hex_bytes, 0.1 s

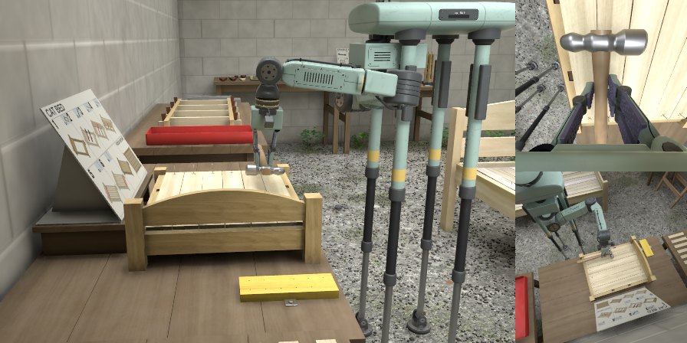R 15 328 1329, -6 100 7, -100 -6 -8, 23. Base. Camera 489, 0 26 96, 100 1 0

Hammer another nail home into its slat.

8057FC883800800800FFF800800800
